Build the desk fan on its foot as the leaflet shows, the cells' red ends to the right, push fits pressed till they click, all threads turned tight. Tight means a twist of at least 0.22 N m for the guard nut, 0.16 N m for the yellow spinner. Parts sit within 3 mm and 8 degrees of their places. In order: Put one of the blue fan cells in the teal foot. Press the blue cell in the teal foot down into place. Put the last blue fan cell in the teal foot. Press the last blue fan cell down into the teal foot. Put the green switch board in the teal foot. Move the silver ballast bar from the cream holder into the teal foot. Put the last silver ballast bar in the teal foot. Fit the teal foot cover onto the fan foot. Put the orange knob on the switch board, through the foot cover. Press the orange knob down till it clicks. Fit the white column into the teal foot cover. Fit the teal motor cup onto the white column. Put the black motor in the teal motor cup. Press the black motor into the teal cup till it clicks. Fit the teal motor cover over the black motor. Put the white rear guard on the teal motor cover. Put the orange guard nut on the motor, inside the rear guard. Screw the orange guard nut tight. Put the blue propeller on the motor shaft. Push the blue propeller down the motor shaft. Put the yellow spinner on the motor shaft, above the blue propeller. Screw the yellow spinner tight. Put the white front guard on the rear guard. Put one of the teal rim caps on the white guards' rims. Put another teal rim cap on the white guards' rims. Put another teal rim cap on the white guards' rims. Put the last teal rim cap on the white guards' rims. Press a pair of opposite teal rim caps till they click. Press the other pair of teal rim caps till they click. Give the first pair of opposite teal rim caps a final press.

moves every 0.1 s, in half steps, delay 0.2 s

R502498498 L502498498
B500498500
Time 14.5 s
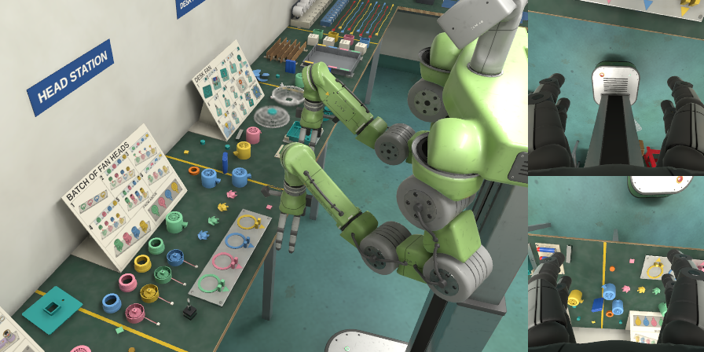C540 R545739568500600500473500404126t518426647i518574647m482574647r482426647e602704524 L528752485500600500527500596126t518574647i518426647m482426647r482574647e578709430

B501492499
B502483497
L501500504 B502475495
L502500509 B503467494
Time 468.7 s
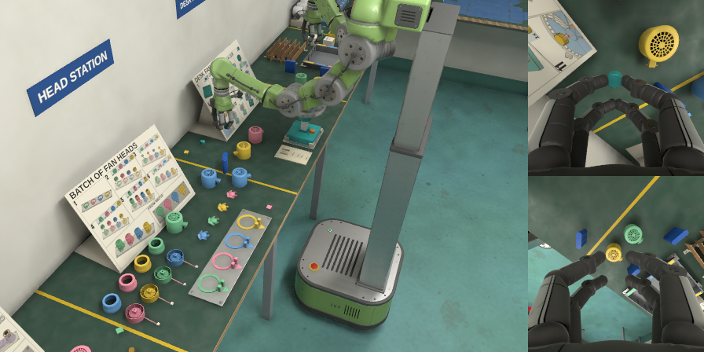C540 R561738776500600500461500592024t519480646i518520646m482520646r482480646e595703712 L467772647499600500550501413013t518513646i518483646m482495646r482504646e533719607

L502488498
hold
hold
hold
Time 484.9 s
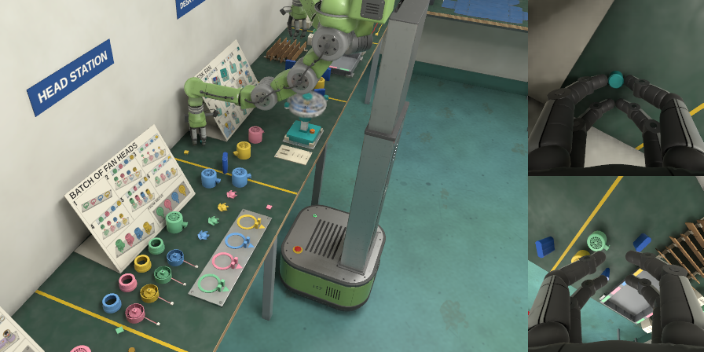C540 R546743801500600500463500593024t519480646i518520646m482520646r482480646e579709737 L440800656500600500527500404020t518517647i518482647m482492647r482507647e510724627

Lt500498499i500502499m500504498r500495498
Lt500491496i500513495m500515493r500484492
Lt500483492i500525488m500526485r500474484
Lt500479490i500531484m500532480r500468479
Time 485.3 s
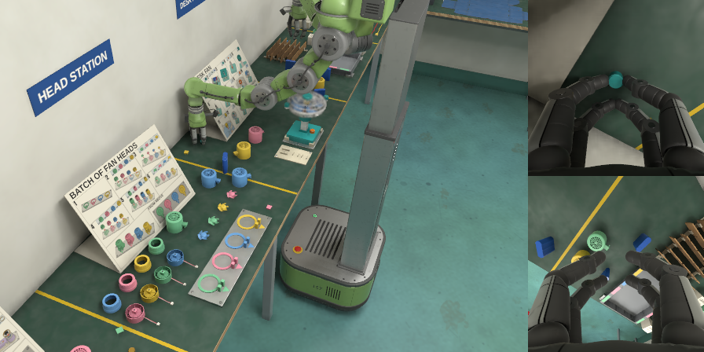C540 R546743801500600500463500593024t519480646i518520646m482520646r482480646e579709737 L440800656500600500527500404015t518515646i518483646m482493646r482505646e510724627

hold
hold
Rt500504500i500496500m500496500r500504500 L503484495500506500500
L508470491500516500500
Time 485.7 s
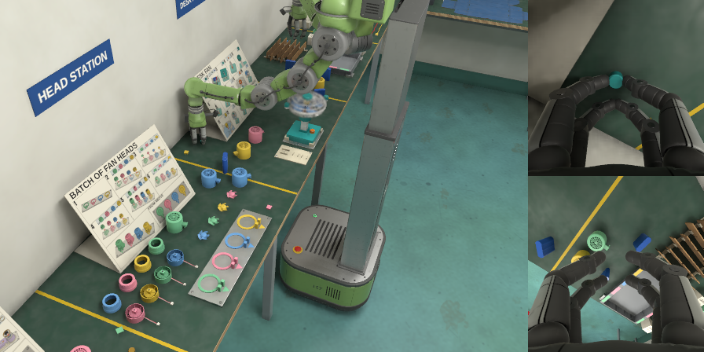C540 R546743801500600500463500593024t519480646i518520646m482520646r482480646e579709737 L440800656500600500527500404014t518514646i518485646m482494646r482504646e510724627

Rt500504500i500496500 L518470481500532500500
Rt500504500i500496500m500496500r500504500 L528476471500548500500
Rt500504500i500496500m500496500 L531480466500556500500
Rt500504500i500496500m500496500r500504500 L531482467500558498500
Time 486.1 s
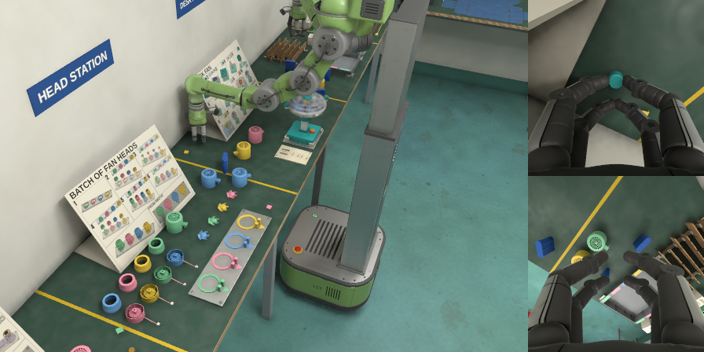C540 R546743801500600500463500593017t519484646i518517646m482517646r482483646e579708737 L441795654500600500514500401014t518514646i518485645m482495646r482504646e513726625

Rt500504500i500496500m500496500r500504500 L531484469500558498500
Rt500504500i500496500m500496500 L528486471500560500500
Rt500504500i500496500m500496500r500504500 L528486473498560500500
Rt500504500i500496500m500496500r500504500 L527486475498560500500
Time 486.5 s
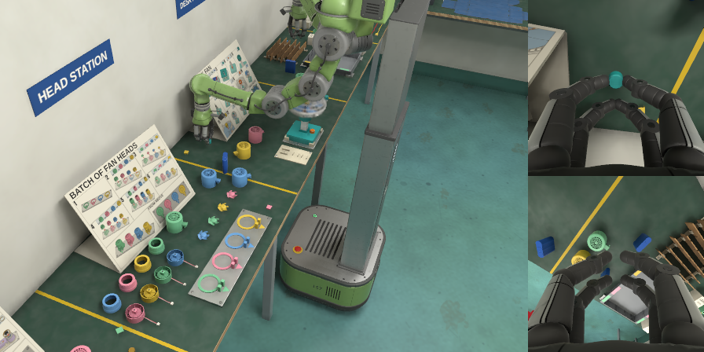C540 R546743801500600500463500593008t519489646i518512646m482513646r482487646e579708737 L448791648500600501471501404013t518514646i518485645m482495646r482504646e521730620

Rt500504500i500496500m500496500r500504500 L527486477500558500500
Rt500504500i500496500m500496500r500504500 L529486477500558498500
Ri500496500m500496500r500504500 L529486479498560500500
Rt500502499i500495498m500496499r500503499 L526486481500560500500
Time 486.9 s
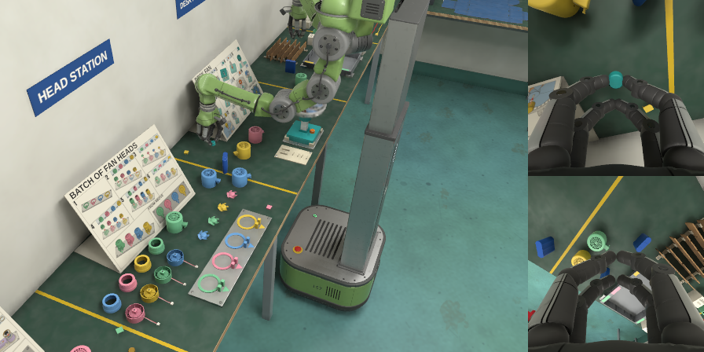C540 R546743801500600500463500593000t519493646i518508646m482508646r482492646e579708737 L454788642499600500432500427013t518514646i518485645m482495646r482504646e527731617

Rt500504498i500493497m500494498r500505498 L526484483500558500500
L527482487500558500500
Rr500505498 L528480493498560498500
L525478499498560500500
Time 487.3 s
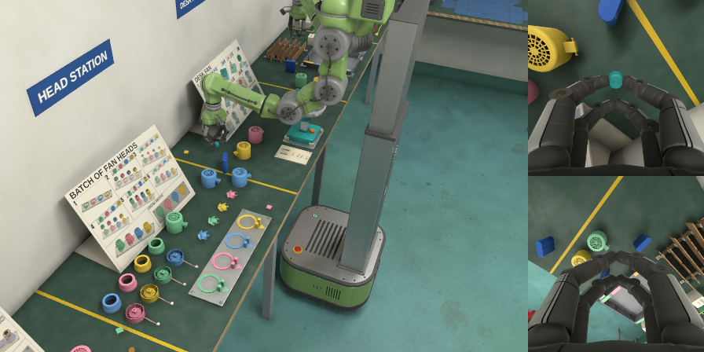C540 R546743801500600500463500593000t519494647i518507647m482506647r482493646e579708737 L460785638499600500407499464013t518514646i518485645m482495646r482504646e533731614

L521478506500558500500
L518476510500558498500
L513478515500560498500
L510478520500560500500
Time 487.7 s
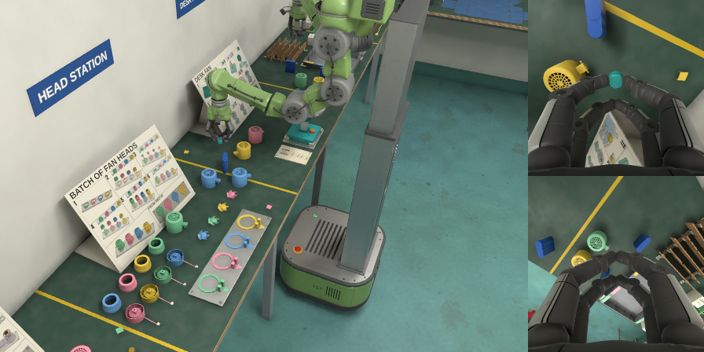C540 R546743801500600500463500593000t519494647i518507647m482506647r482493646e579709737 L465781638499600500400499509013t518514646i518485645m482495646r482504646e538730613

Rm500496498 L508478522500558500500
Ri500495498 L508480522500558500500
L505480524500558500500
Rr500504498 L505480526500558500500
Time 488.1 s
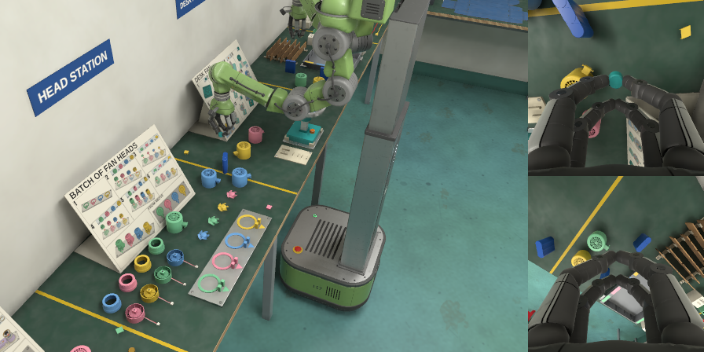C540 R546743801500600500463500593000t519494647i518507647m482506647r482493646e579709737 L467776643500600500414500551013t518514646i518485645m482495646r482504646e538727615

Rt500503498 L505480526502560498500
L503482525502560498500
L501480525500558500500
L501480527500558500500
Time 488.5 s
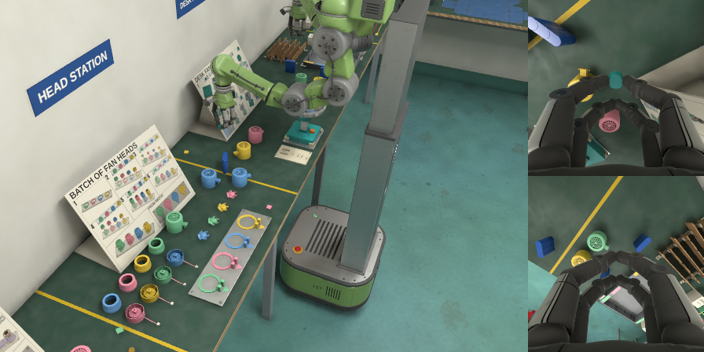C540 R546743801500600500463500593000t519494646i518507647m482506646r482493646e579709737 L468772649500600500445500584013t518514646i518485645m482495646r482504646e537723617

L503480527502560500500
L503478527502558500500
Ri500496498 L503476527502558500500
Rt500503499 L502476529500558500500
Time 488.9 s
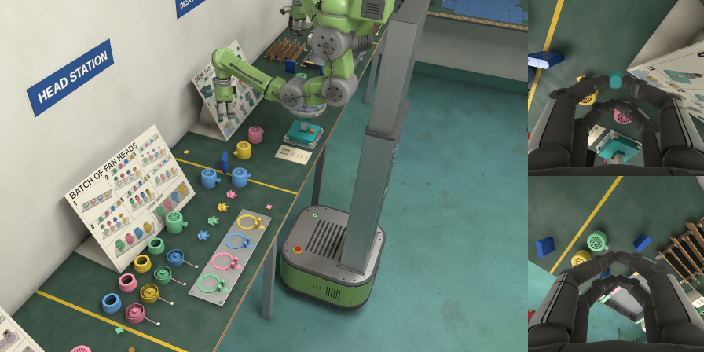C540 R546743801500600500463500593000t519494646i518507647m482506646r482493646e579709737 L469767655500600500488500599013t518514646i518485645m482495646r482504646e535719619

L502476529500558500500
L504476529502558500500
L504472531502560500500
L506472532500558500500
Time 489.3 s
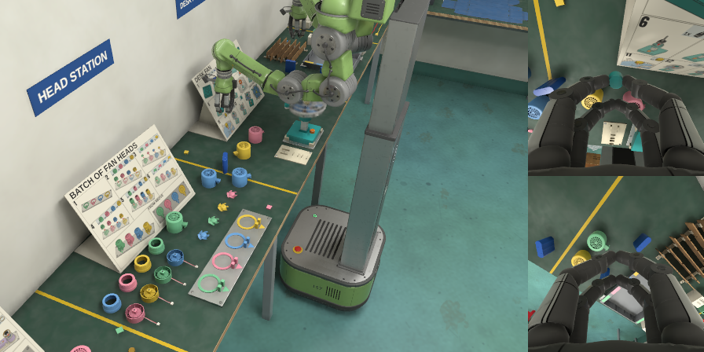C540 R546743801500600500463500593000t519494646i518507646m482506646r482493646e579709737 L469762662500600500532500595013t518514646i518485645m482495646r482504646e534714622

Rm500497498 L508472530500552500500
L511474529502546500500
L512480523502536500500
Rr500503498 L511488515500526500500
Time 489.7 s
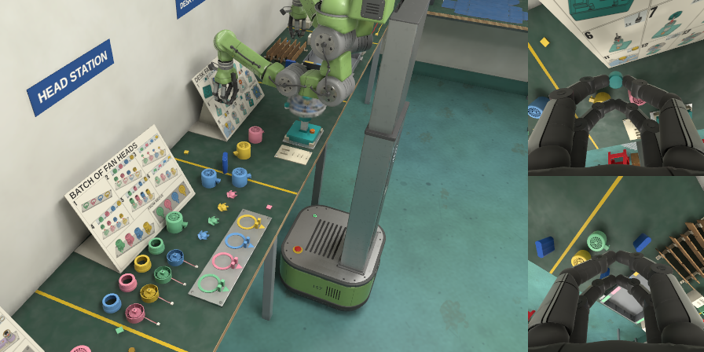C540 R546743801500600500463500593000t519494646i518507646m482506646r482493646e579709737 L470757669500600500569500573013t518514646i518485645m482495646r482504646e532709626

L507492507
Rt500502498
hold
Rt500502499 L501500496
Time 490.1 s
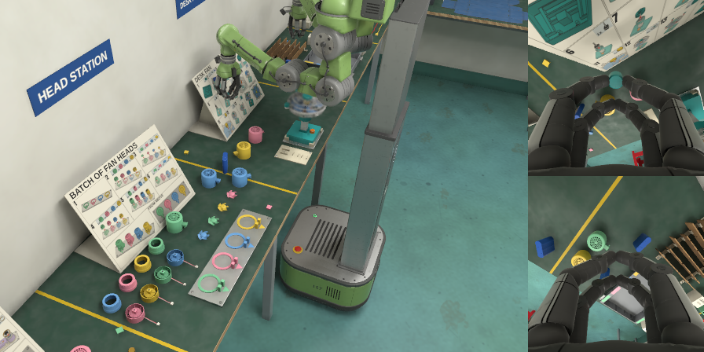C540 R546743801500600500463500593000t519494646i518507646m482506646r482493646e579709737 L472754674500600500582500557013t518514646i518485645m482495646r482504646e532706627

hold
L501500496500502500500
R503492496 L501494496e500490500
R501480496e498482502 L502480498e500476500
R500464498e498466502 L502464498e500464502
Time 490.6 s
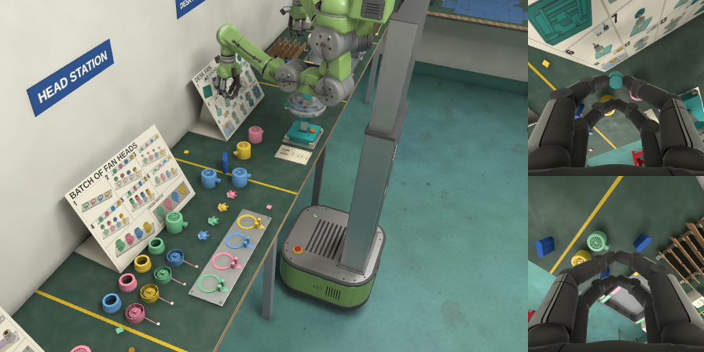C540 R546743801500600500463500593000t519494646i518507646m482506646r482493646e579709737 L472754674500600500582500557013t518514646i518485645m482495646r482504646e532706627

R503452496e498456502 L501454496e498456502
R503448496e500452502 L501452496e498452502
R501454496e498456502 L503454496e500454502
R501466496e498466502 L502466498e500464502
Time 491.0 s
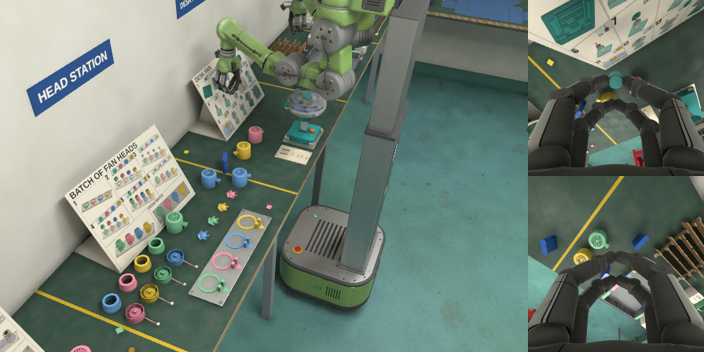C540 R546736801500600500463500593000t519494646i518507646m482506646r482493646e579702737 L472747674500600500582500557013t518514646i518485645m482495646r482504646e532699627

R500480498 L500482498
hold
hold
hold
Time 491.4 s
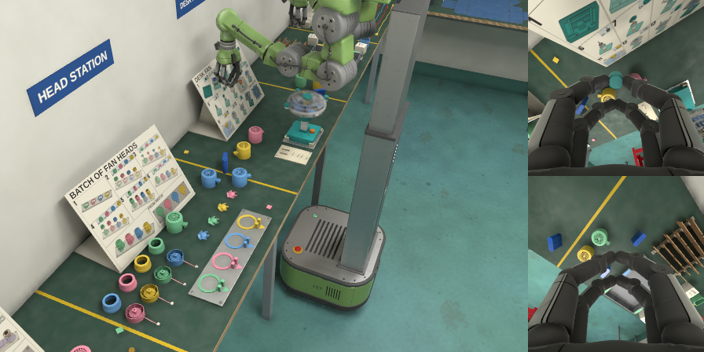C540 R546729801500600500463500593000t519494646i518507646m482506646r482493646e579694737 L472740674500600500582500557013t518514646i518485645m482495646r482504646e532691627

hold
hold
B496500500
B487501501
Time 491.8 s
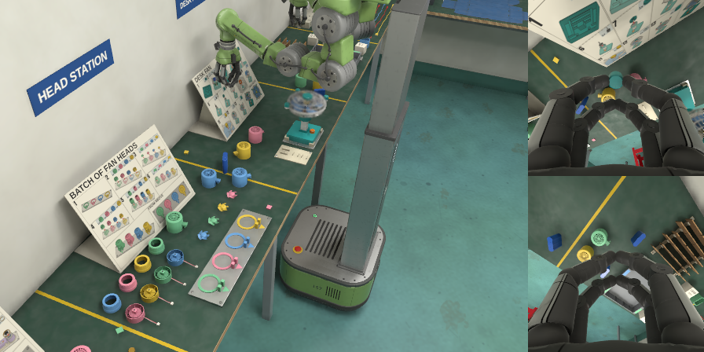C540 R546729802500600500463500593000t519494646i518507646m482506646r482493646e579694737 L472740674500600500582500557013t518514646i518485645m482495646r482504646e532691627

B475501501
R510494492 B464501501
B455502502
B447502502
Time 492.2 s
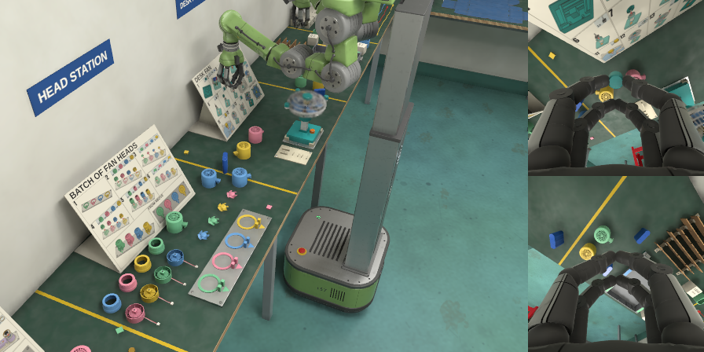C540 R551730799501600500462500593000t519494646i518507646m482506646r482493646e584694734 L477740671501600500582500557013t518514646i518485645m482495646r482504646e537691625

B440502502
B437502503
B435503503
B436503503
